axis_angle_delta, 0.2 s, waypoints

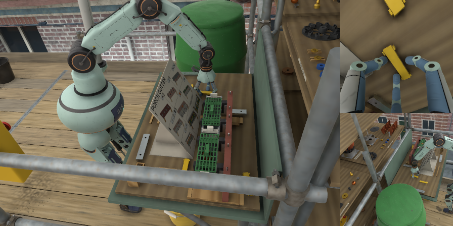R 523 182 36, 0 4 -100, 91 41 1, 47, tips 0 -32 147, 27 16 147, -27 16 147. Base. Camera 622 -947 879, -21 73 -65, 98 18 -11

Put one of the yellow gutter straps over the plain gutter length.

position: 0.0 0.0 0.0; gripper: 4.0; thumb: 0.0 0.4 0.1; index: -0.3 -0.2 0.1; middle: 0.3 -0.2 0.1
base: 0.0 0.0 0.0
